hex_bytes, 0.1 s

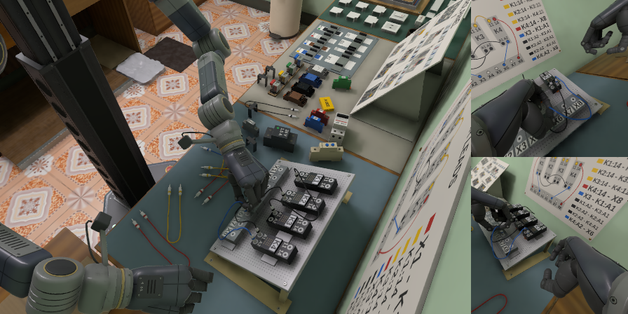R -107 619 170, 33 92 22, 95 -32 -8, 10, tips 18 30 106, 18 65 108, 6 44 74, -10 41 66, -22 39 60. L -4 658 336, 7 86 -51, -57 45 69, 0, tips 18 -39 105, 20 -49 106, 7 -45 63, -10 -43 56, -22 -42 51. Base. Camera 734, -4 80 59, 100 5 0

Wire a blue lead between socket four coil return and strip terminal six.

800800800800800800E6E8008008008008008008008008008008008008008008008047FD7F4800800800FF6800800800800800800800800800800800800800800800800800800
